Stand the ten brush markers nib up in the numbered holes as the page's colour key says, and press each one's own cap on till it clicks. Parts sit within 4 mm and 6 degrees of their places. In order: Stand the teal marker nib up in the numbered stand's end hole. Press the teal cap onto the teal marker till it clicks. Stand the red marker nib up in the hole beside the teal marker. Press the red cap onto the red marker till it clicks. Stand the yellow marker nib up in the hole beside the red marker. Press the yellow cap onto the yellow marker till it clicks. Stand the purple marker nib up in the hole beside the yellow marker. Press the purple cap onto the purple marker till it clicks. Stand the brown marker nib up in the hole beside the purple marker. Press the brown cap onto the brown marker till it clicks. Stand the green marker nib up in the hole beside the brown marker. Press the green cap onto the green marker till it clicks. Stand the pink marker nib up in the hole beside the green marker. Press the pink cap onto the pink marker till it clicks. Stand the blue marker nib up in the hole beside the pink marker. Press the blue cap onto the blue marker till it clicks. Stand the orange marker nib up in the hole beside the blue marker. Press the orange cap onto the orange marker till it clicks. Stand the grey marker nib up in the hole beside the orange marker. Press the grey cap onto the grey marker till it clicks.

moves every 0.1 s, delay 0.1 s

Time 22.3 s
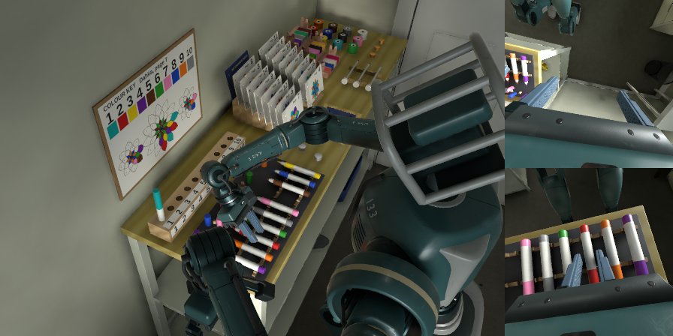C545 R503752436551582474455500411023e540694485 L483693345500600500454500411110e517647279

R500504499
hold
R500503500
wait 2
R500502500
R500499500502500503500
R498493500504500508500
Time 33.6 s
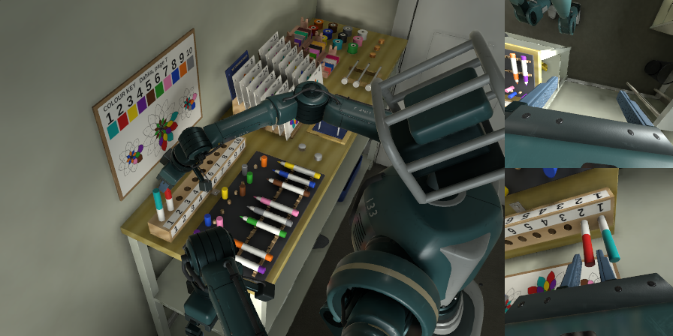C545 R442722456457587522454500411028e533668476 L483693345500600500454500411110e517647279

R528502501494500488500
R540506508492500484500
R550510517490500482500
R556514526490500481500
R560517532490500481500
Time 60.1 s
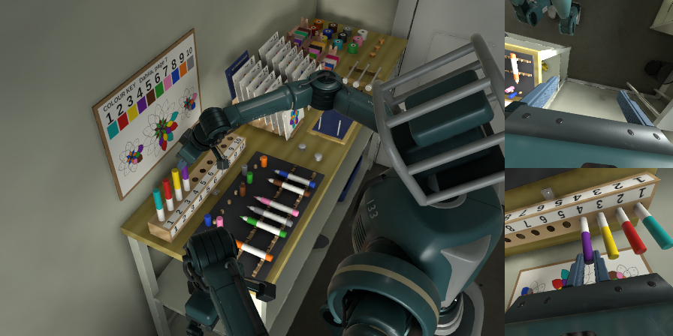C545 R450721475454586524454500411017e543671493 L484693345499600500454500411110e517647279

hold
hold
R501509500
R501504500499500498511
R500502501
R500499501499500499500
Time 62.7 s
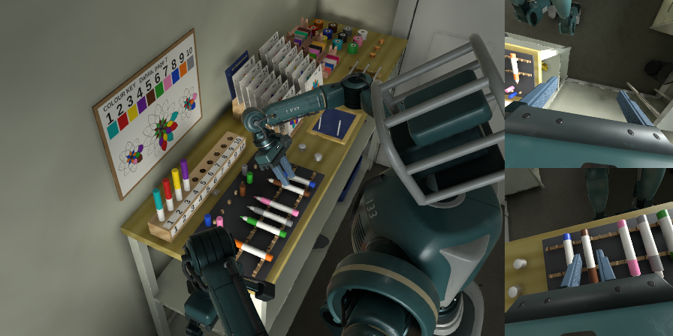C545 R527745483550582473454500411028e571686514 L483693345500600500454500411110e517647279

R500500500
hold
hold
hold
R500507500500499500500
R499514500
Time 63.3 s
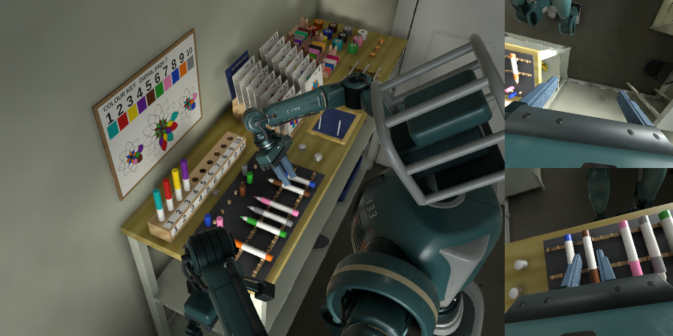C545 R527745483551582473454500411028e571686514 L483693345500600500454500411110e517647279

R499518500
R499519500500500500495
R500515500
R500508500500500500474
R500503500
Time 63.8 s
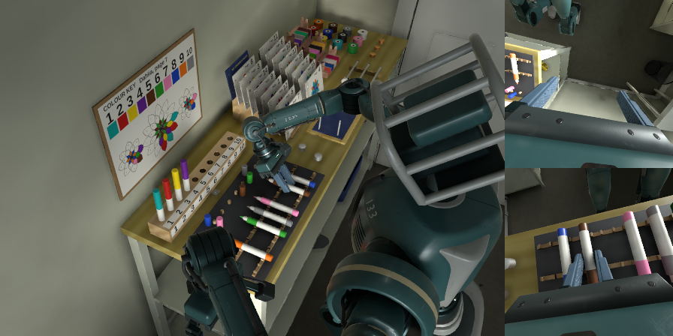C545 R527753483551582474454500411023e570690513 L483693345500600500454500411110e517647279

hold
R500502500
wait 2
R500501500501500501500
R500499500502500504500
R499494500504500508500
R493486498507500515500
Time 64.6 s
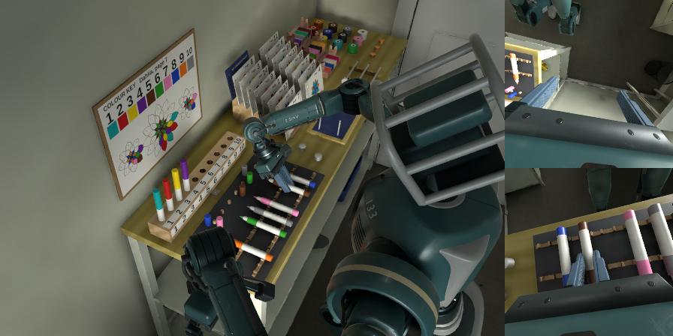C545 R527754483550583475455500411016e570689513 L483694345500600500454500411110e517647279

R486478497511500521500
R472472497514501527500e511478507
R458468498515501530500
R444467499516500531500
R435467501516500532500
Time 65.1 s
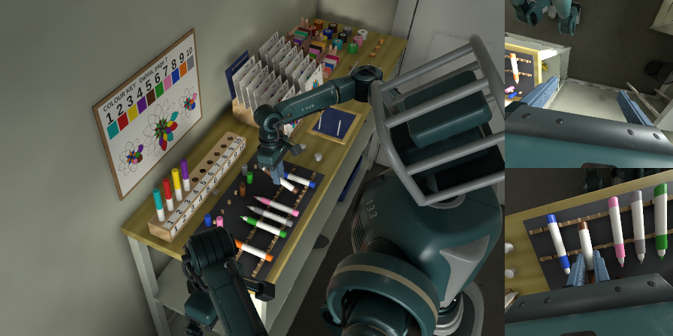C545 R516742482513599493454500411016e576681517 L483693345500600500454500411110e517647279

R431470503516500532500
R429473503516500533500
R430480503517501533500
R431488503517501532500
R437495503515500529500
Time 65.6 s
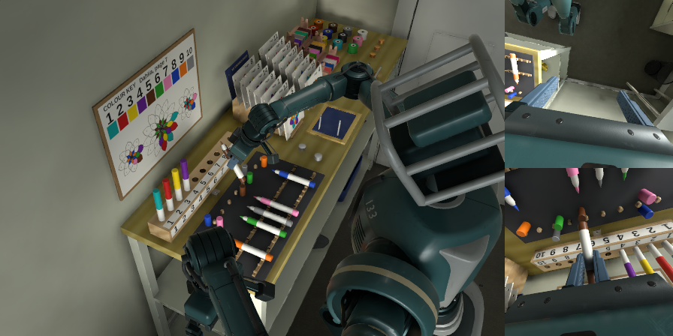C545 R480728483457588522454500411016e566677513 L483693345500600500454500411110e517647279

R446500503513500526500
R462502502510500519500
R477503501506500511500
R489502501503500505500
hold
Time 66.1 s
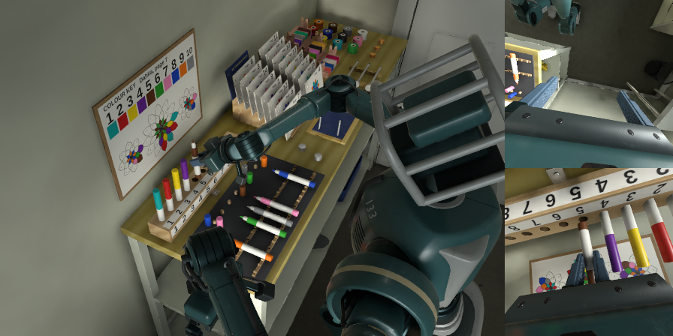C545 R456727484428559537454500411016e557683506 L483693345500600500454500411110e517647279

hold
hold
hold
R500505501
R499508501
R499511500
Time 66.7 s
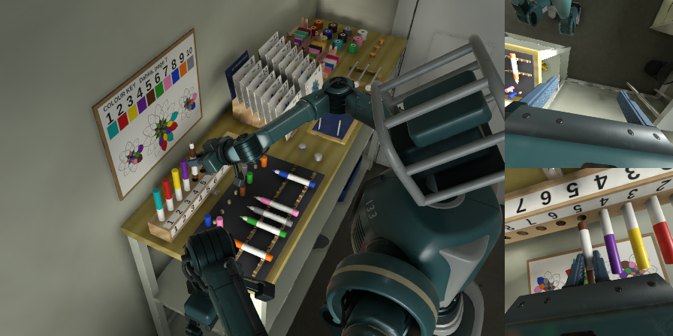C545 R455727484427557538454500411016e556684506 L483693345500600500454500411110e517647279

R499513500
R500520500
R500526500
R500523500
R500515501500500500512
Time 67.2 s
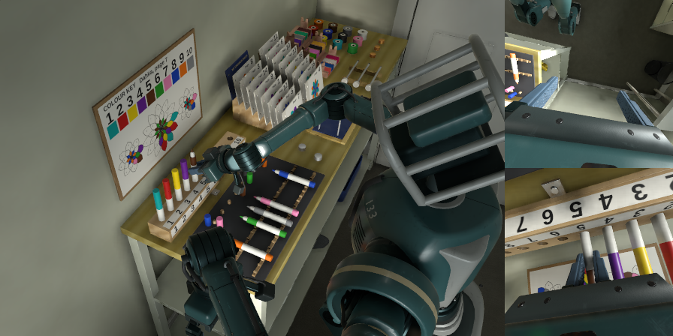C545 R455736484427557538454500411016e556688504 L483693345500600500454500411110e517647279

R500507500
hold
hold
R501500500
R505500499
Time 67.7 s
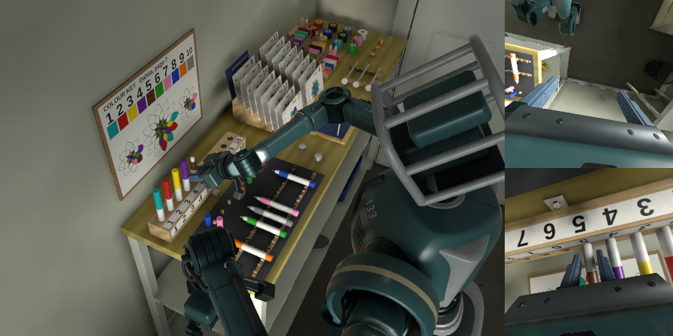C545 R455741485427557538454500411028e556690504 L483693345500600500454500411110e517647279

R512500497
R525501496498500497500
R537502495496500492500
R547503495492500485500
R552505495489500479500
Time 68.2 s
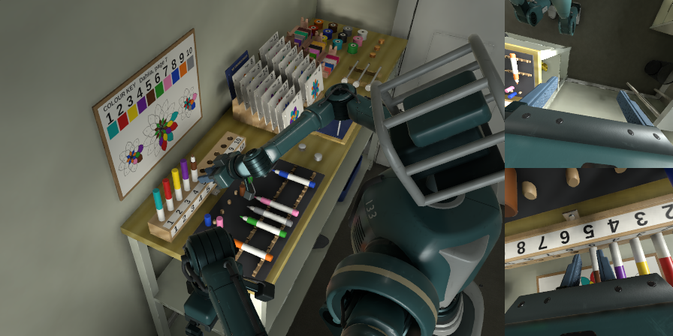C545 R465741483430562536454500411028e561689508 L483693345500600500454500411110e517647279

R551505496489500478500
R545505496491500481500
R533503497494500488500
R520502498497500494500
R509501499
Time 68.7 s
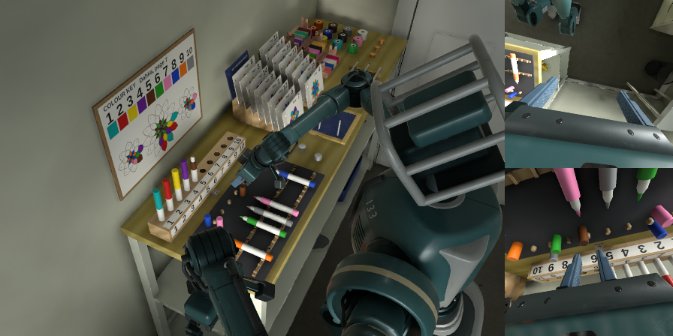C545 R488743481454585524454500411028e571684514 L483693345500600500454500411110e517647279

R503500500499500499500
R500500500
hold
hold
hold
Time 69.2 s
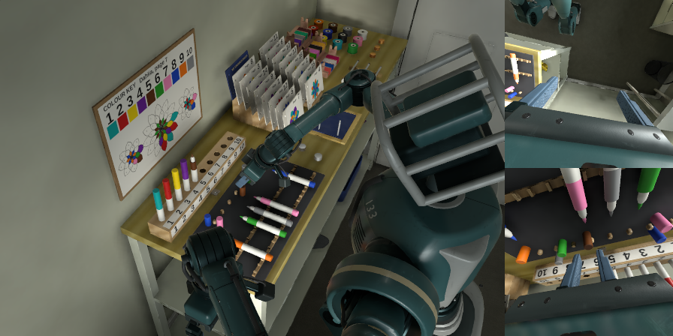C545 R491743480455587523454500411028e572684515 L483693345500600500454500411110e517647279

R499506500
R498513499
R499518499e497506498
R500518499500500500495e497505498
R500513500
R500507500500500500472
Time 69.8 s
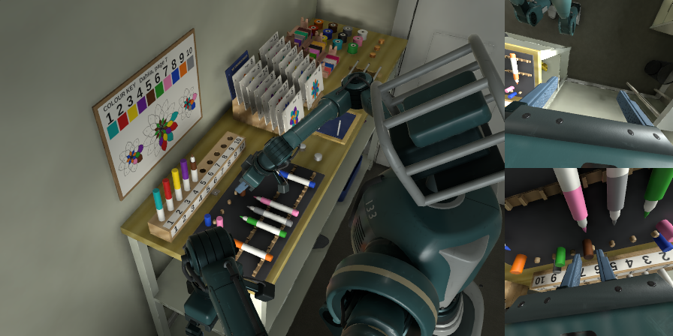C545 R490750480455587523454500411028e571686514 L483693345500600500454500411110e517647279

R500503500
hold
R500502500
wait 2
R500501500
R500497500
R498489501
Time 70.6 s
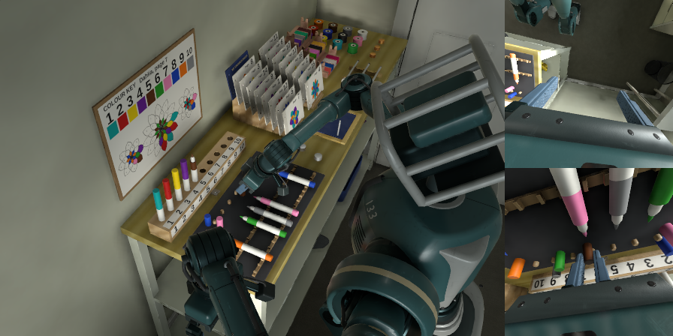C545 R490751480455586523454500411017e571687514 L483693345500600500454500411110e517647279

R491475504
R484463508
R474454513
R466449517
R459448516
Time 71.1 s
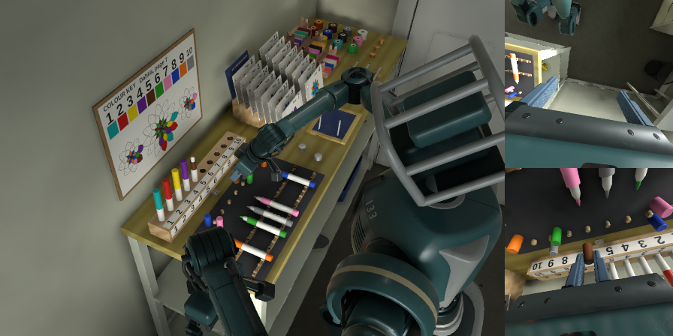C545 R484737483455587523454500411017e569680514 L483693345500600500454500411110e517647279

R455450511
R455460501
R456471492
R467485490
R478493493
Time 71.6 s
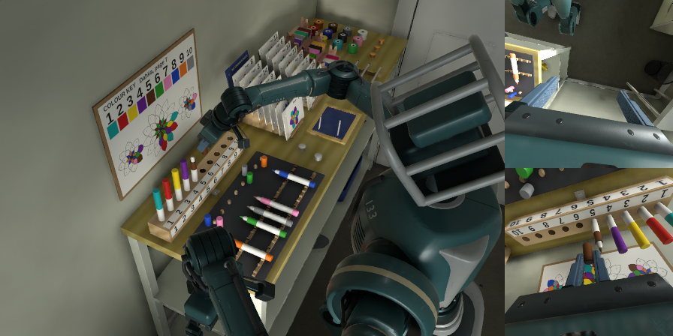C545 R461715487456587522454500411017e554670504 L483693345500600500454500411110e517647279

R490499497
hold
R500501500
hold
hold
R499504500
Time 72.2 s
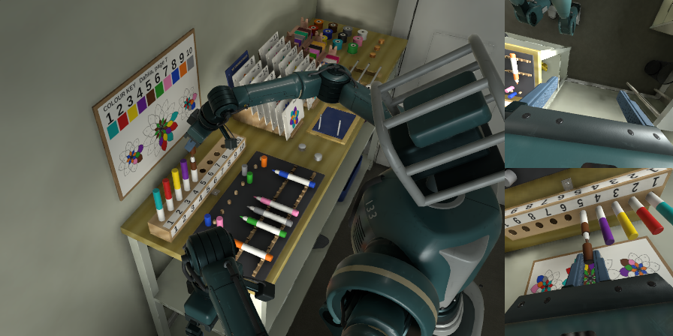C545 R455713485455587523454500411017e550670500 L483693345500600500454500411110e517647279

R498509501
R498514501
R498516500
R499515499
R500514499
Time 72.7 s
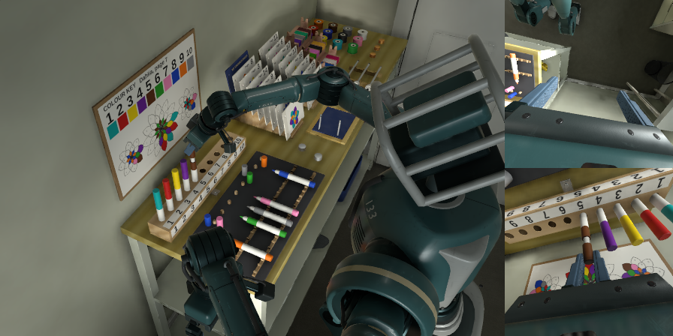C545 R454718485455587523454500411017e549672499 L483693345500600500454500411110e517647279

R500511500
R500510501
R501513501
R501516500
hold
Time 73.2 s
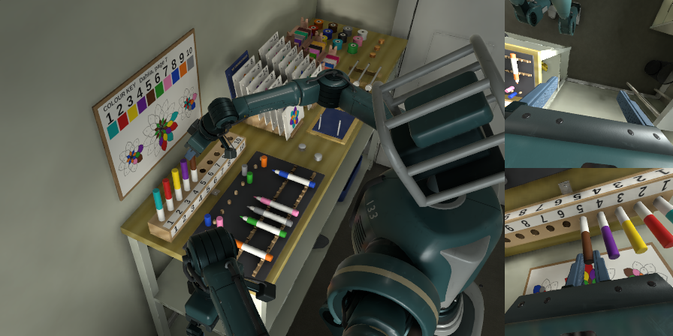C545 R454721485454586523454499411017e549674500 L484693345500600500454500411110e517647279

hold
hold
R500509501
R500504501499500497511
R500502501
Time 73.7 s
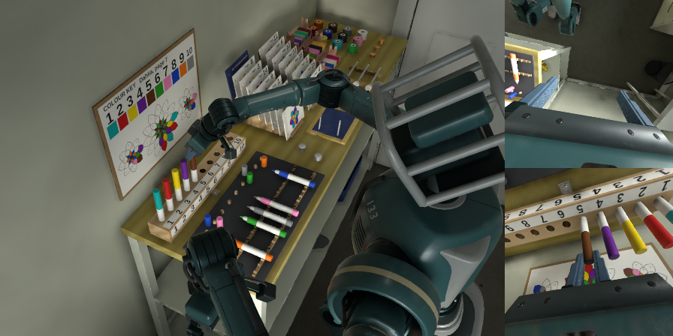C545 R454721485454586523454500411017e549674500 L483693345500600500454500411110e517647279

hold
hold
R501499499
R505502497499500497500
R512505493497500494500
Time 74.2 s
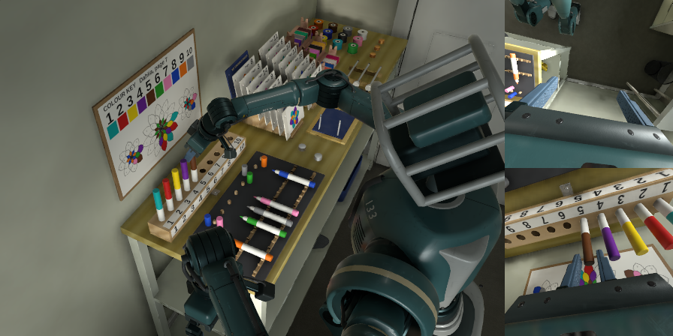C545 R455722484456587523454500411028e549674499 L483693345500600500454500411110e517647279

R523510484493500488500
R534516477490500482500
R543521470488500477500
R549523465487500473500
R550523462486500472500
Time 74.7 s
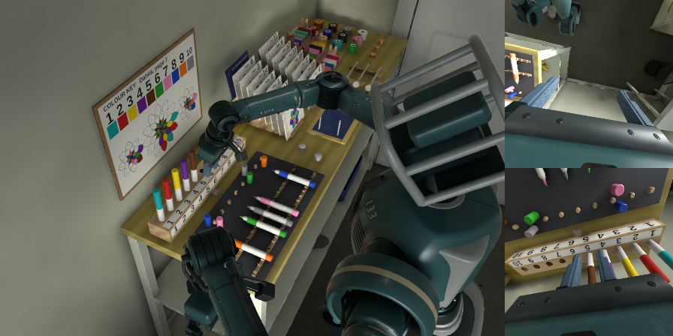C545 R471729474484598508454500411028e549675500 L483693345500600500454500411110e517647279

R550523462485500472500
R552524462485500471500
R551522464485500472500
R546520466487500474500
R539517471489500478500
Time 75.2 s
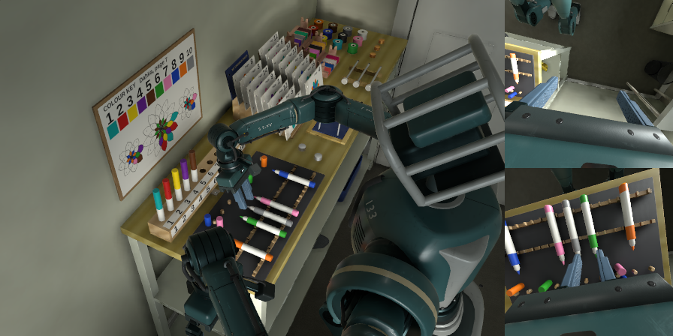C545 R497741454532593483454500411028e547685497 L483693345500600500454500411110e517647279

R528513479492500484500
R517508487494500490500
R508503494
hold
R500500500
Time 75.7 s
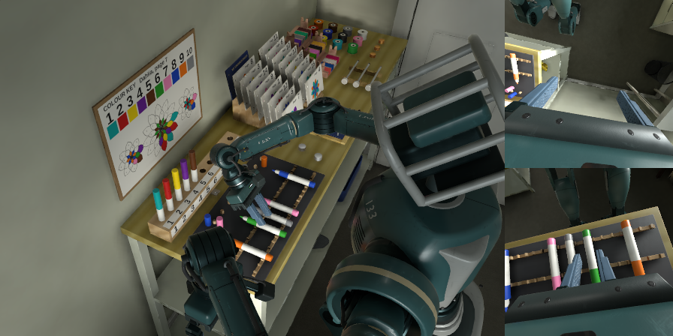C545 R508745446551582473454500411028e547693495 L483693345500600500454500411110e517647279

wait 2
R500507499
R499514499500499500500
R499519499
R499519500500500500495
R500514500
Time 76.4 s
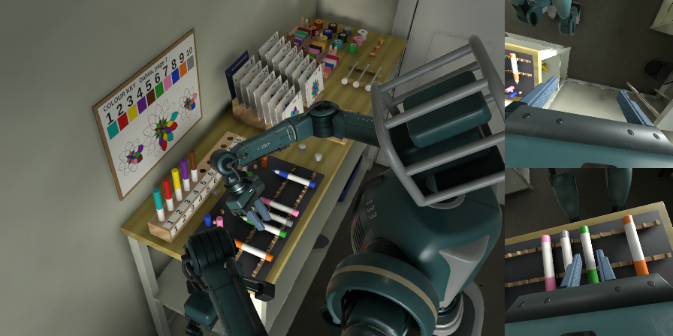C545 R508751446551582474455500411028e546695494 L483693345500600500454500411110e517647279

R500509500500500500473
hold
R500502500
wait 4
R500499501502500503500
R500495502504500507500
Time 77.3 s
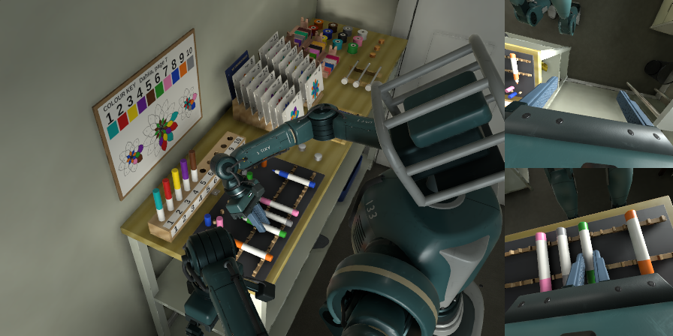C545 R508754446551582474454500411016e546697493 L483693345500600500454500411110e517647279

R498487507508500515500
R495478514511500521500e515474523
R485472524514500527500
R475468532515500531500
R464467539516501532500
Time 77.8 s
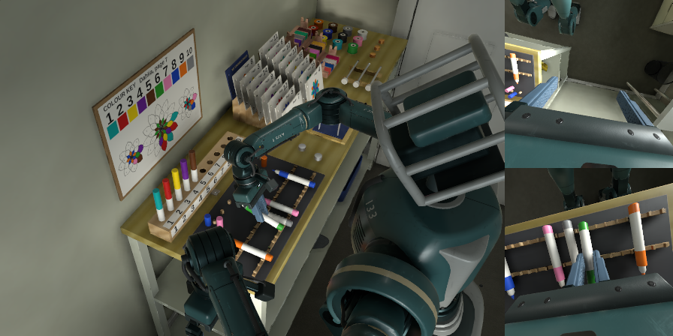C545 R505746451524596488455500411016e552687502 L483693345500600500454500411110e517647279

R457467544516501532500
R452469546517500532500
R452473547517500532500
R452481546517501532500
R452488545516501532500
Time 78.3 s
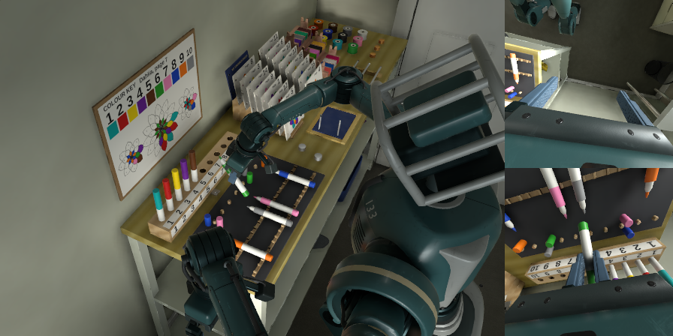C545 R483730474468593517454500411016e561677509 L483693345500600500454500411110e517647279

R455495540515500530500
R462500533513500525500
R473503523510500518500
R483503513506500511500
R491502505503500506500
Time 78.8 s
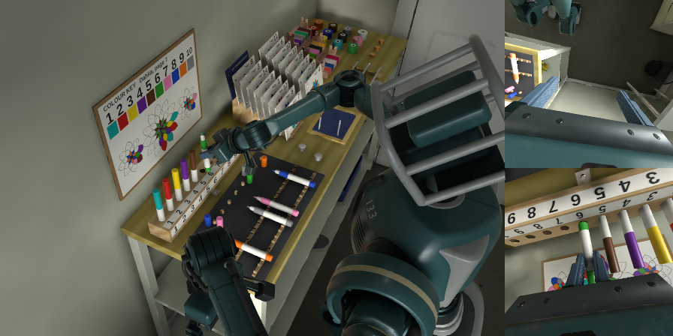C545 R462727492430562536454500411016e564682511 L483693345500600500454500411110e517647279

hold
R500501500
hold
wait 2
R500503500
R500506500
